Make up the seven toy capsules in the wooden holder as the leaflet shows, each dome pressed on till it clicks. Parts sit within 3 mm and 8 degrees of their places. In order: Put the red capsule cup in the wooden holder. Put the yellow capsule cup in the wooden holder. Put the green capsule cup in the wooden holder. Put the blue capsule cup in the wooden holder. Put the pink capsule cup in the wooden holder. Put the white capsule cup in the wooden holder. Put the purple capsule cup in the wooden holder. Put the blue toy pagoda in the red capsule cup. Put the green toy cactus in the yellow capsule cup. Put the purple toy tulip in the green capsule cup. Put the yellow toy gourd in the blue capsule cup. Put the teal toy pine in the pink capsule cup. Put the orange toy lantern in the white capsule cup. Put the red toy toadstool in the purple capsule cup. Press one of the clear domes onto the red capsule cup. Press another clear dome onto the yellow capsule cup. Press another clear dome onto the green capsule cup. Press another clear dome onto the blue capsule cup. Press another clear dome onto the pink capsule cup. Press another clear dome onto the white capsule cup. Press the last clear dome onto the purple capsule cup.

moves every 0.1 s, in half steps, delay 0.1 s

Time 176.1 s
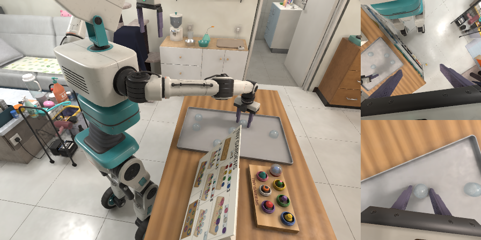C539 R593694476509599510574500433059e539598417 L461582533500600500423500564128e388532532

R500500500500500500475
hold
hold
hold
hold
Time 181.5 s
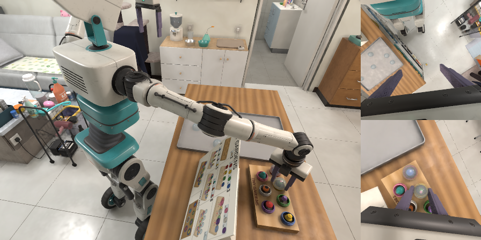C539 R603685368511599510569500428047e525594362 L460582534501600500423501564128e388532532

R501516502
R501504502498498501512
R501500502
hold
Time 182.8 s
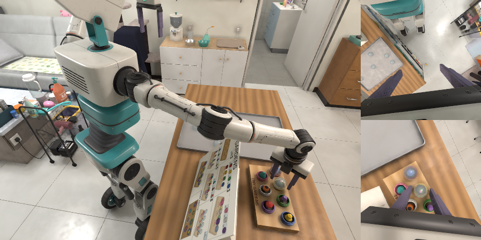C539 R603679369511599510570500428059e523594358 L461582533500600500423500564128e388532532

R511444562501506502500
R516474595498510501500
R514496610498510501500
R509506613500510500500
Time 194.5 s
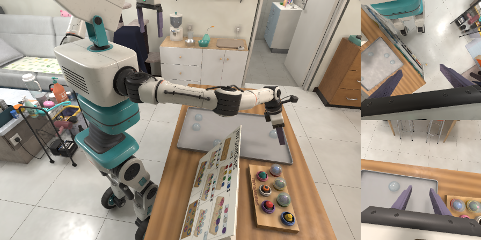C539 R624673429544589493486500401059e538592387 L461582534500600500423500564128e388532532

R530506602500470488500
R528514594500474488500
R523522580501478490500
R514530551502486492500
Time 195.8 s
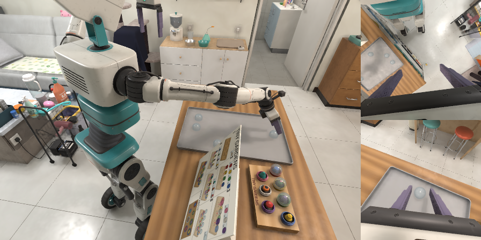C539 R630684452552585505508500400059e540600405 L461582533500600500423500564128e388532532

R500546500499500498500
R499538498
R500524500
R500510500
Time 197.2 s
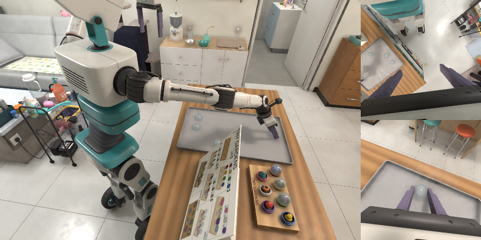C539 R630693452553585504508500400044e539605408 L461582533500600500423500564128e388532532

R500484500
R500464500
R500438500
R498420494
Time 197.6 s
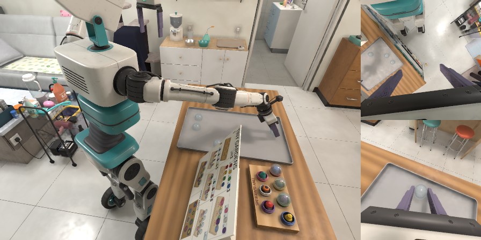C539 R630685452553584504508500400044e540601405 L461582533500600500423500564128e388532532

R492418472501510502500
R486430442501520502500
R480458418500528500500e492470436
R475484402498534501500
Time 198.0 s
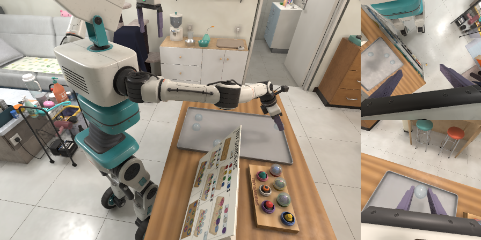C539 R628670440553585498495500400044e539593392 L461582533500600500423500564128e388532532

R473496396498536501500
R474498393498538501500
R472496394500538500500
R471496397500536500500
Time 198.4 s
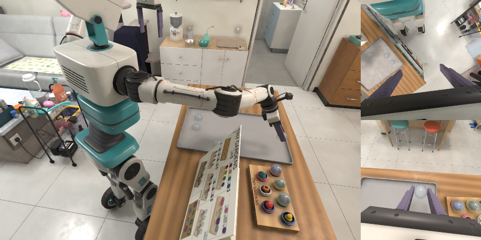C539 R622669417551585483468500405044e535592379 L461582533500600500423500564128e388532532

R471496397501536502500
R473496396499536503500
R471498397498536501500
R471498397498536501500
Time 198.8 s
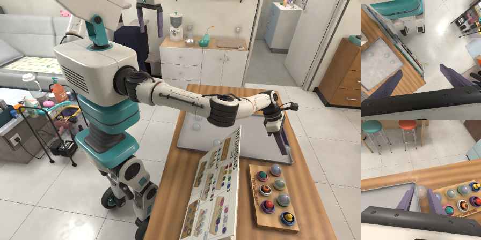C539 R616669395544585470443500418044e530592368 L461582533500600500423500564128e388532532

R471496397500538500500
R470496398500538500500
R470496398498536501500
R469496396498536501500e477508472
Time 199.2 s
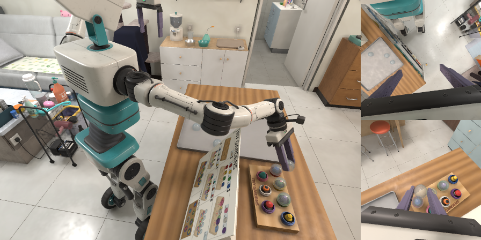C539 R609668372533585459423500437044e525592361 L461582533500600500423500564128e388532532

R470496398500536500500e478510474
R470496398500536500500e478508476
R470496398498536501500e481504481
R469498401497536499500e483502485
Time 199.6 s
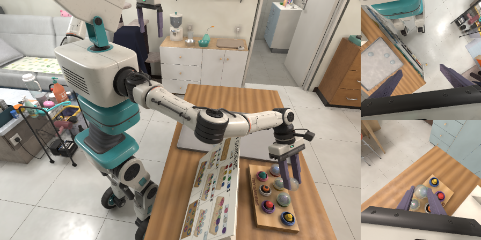C539 R603667349521585452408500460044e520594355 L461582533500600500423500564128e388533531

R472506409499534498500e489502490
R476518423500528500500e495504496
R486528452500516500500
R494530480498508501500
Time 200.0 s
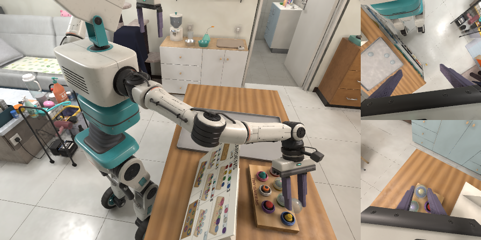C539 R598671333511585449402500480044e519595354 L461582533500600500423500564128e388533532

R500518496
R500506500
hold
hold
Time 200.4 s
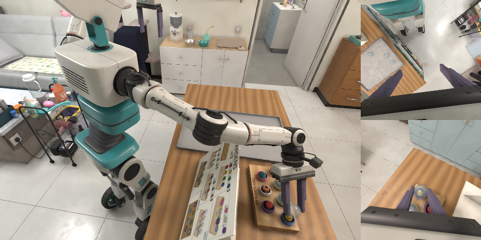C539 R597673332510585448402500481044e520595355 L461582533500600500423500564128e388532532

hold
R500514500
R498528501501500497500
R498534501
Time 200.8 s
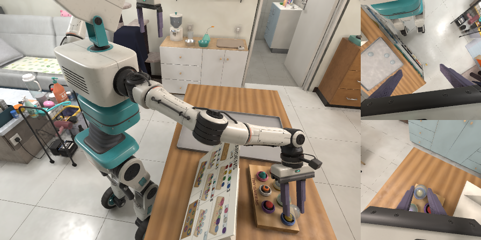C539 R597676332510585448402500481044e520595355 L461582533500600500423500564128e388532531

R500532500
R501526502
R500520500
R500516500
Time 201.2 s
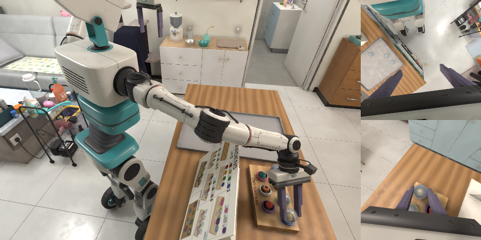C539 R597682332511585448402501481046e522595357 L461582533500600500423500564128e388532531

R500514500
R501514502
R500514500
R500520500
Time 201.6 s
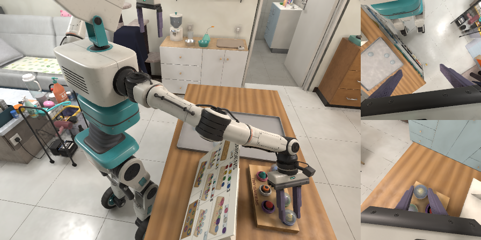C539 R597684332511584447402501481047e523595358 L460582534500600500423500564128e388532532

R500526500
R501530502
R501530502
R501530502
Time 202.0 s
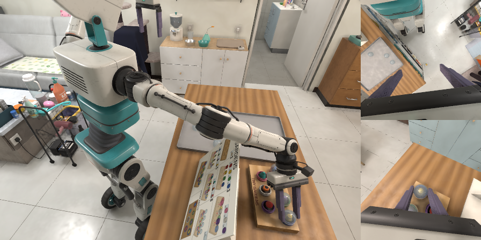C539 R597684332511584446402501481047e524595360 L460582534500600500423501564128e388532532

hold
hold
R501516502
R501504502504500502512
R501502502504498502500
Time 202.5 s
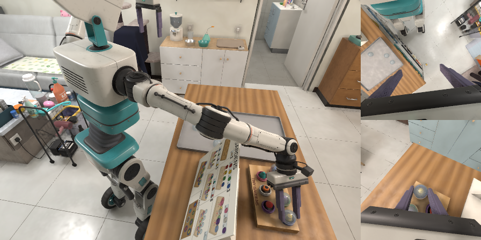C539 R597684332511584447402501481047e523595359 L460582534500600500423500564128e388533532

hold
hold
hold
hold
R500482500
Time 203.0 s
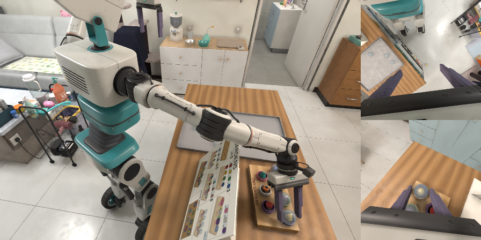C539 R597685332511585448402500480059e523595358 L461582533500600500423500564128e388533531

R499460503
R502438511503498501500
R506428527503494501500
R513444561504486502500
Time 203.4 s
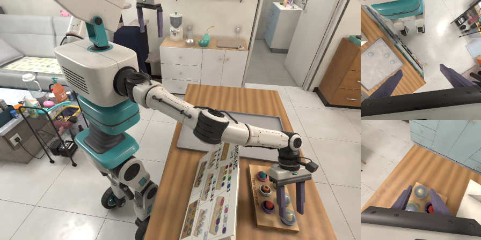C539 R598674334511585449402501479059e519594354 L461582533500600500423500564128e388532531

R521470591507478503500
R523490609509474503500
R519502614510472505500
R515506614510470505500
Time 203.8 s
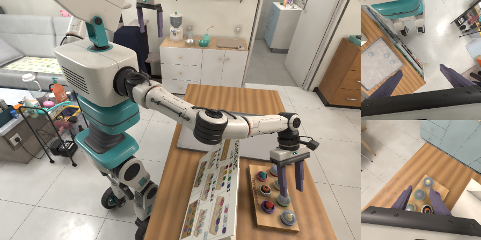C539 R602668354518588457407500463059e522594357 L461582534500600500423500564128e388532531

R510506615510470505500
R506506615512470507500
R500506614512470507500
R493506614512470507500
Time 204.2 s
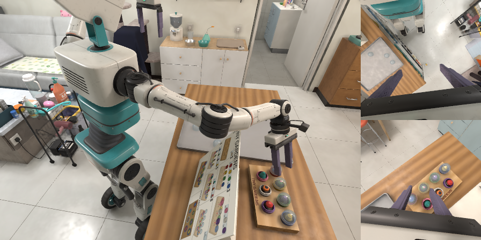C539 R603669380522592468418500443059e526593363 L461582533500600500423500564128e388532531

R488506615511470510500
R485506612509468511500
R477508612509468511500e521492532
R472506611509468511500e519488533 Le499496503
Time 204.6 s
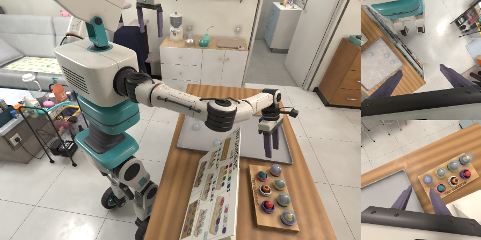C539 R600671405522596480434500425059e531592370 L461582533500600500423500564128e388532532

R466504610509466511500
R460506607509466511500
R452506603508468512500
R445506600506468513500
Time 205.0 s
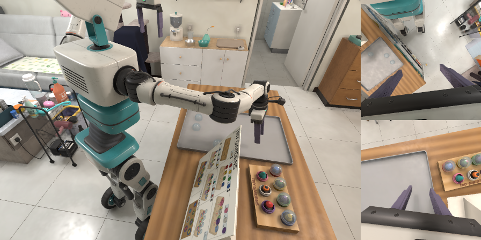C539 R592672428518598491455500411059e534591378 L461582534500600500423500564128e388532532

R442504597506468513500e516494542 Le500502500
R438504595504468514500
R433504591504468514500
R427506586504468514500
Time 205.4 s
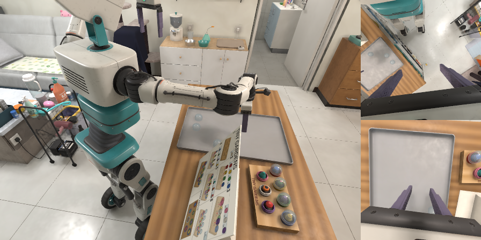C539 R579673450509600498478500402059e538591388 L461582533500600500423500564128e388532532

R422504582501468513500
R419504577501468513500
R416504576501470513500e508496552 Le500502500
R412504571500472512500
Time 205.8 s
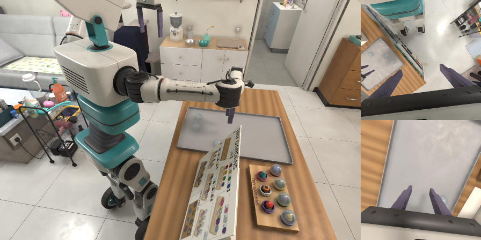C539 R561674467499600500502500400059e540591399 L461582533500600500423500564128e388532532

R410504568499472513500
R407504563499472513500
R409506559498472511500
R412514552498474511500
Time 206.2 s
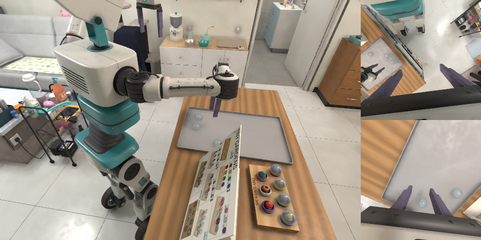C539 R541675482491600497524500403059e540592412 L461582533500600500423500564128e388532532

R424522544499478510500
R451530527499486506500e494512539
R477534512499494503500e496506524
R492522503e499506506
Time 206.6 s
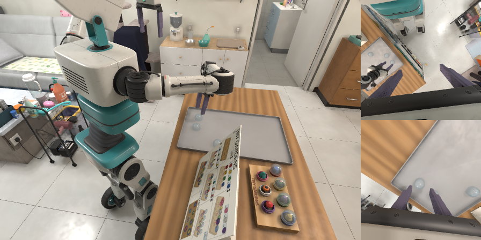C539 R527680489486599494537499407059e539594421 L461582533500600500423500564128e388533532

hold
hold
hold
hold
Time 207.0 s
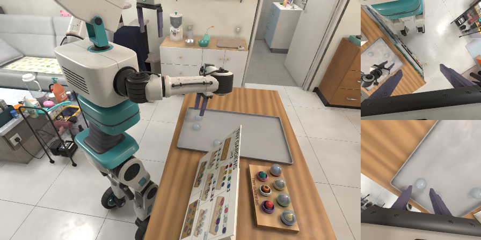C539 R527682490486599494537500407059e539595421 L461582533500600500423500564128e388533532

hold
hold
R501516502
R502534503
R501546502
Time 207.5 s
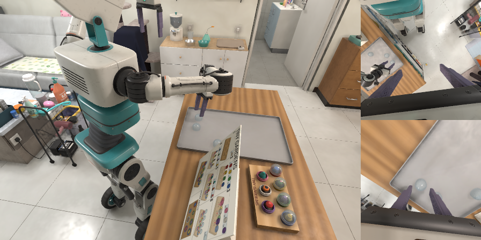C539 R527686490486599494537500407059e539597422 L461582533500600500423500564128e388533532

R501546502
R500536500
R500522500
R500512500
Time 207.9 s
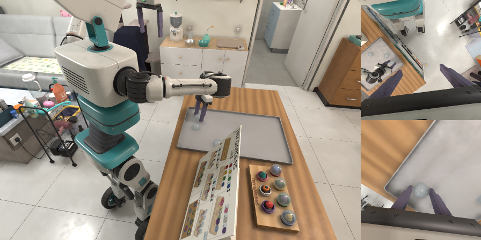C539 R527693490486599494537500407059e538600423 L461582533500600500423500564128e388533532

hold
hold
R500498500500500500475
hold
hold
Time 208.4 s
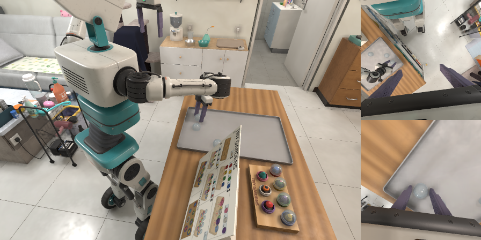C539 R527694490486599494537500407059e538601423 L461582533500600500423500564128e388533532

hold
hold
hold
hold
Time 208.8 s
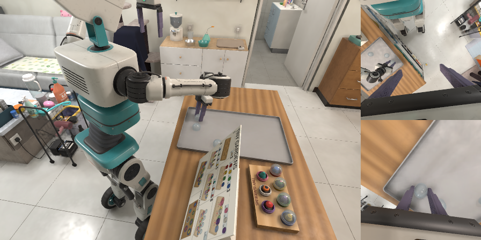C539 R527694490486599494537500407044e538601423 L461582533500600500423500564128e388533532

hold
R498482501
R500460500
R503434501
R507416496
